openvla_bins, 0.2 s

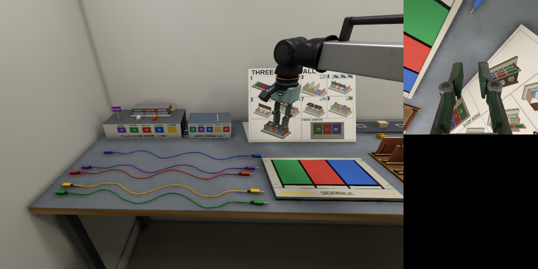R 272 -41 653, 9 85 52, -55 -40 74, 21. Base. Camera 421, -3 -87 -49

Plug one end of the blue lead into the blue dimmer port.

117 136 128 129 155 142 57 128 128 128
